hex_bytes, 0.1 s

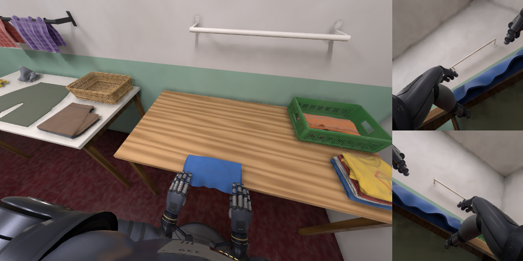R 164 612 180, 10 24 97, 3 -97 24, 93, tips 15 -7 125, 21 101 125, 4 101 125, -13 102 122, -28 101 104. L -38 616 228, 36 24 90, -9 97 -22, 93, tips 14 7 124, 21 -101 125, 4 -101 125, -13 -102 122, -28 -101 104. Base. Head 14 48. Camera 616, 0 74 67, 100 0 0

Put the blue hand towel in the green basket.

7F181786080080080006B8008008008008008008008008008008008008008008007F97E986580080080008E800800800800800800800800800800800800800800800800800800800800
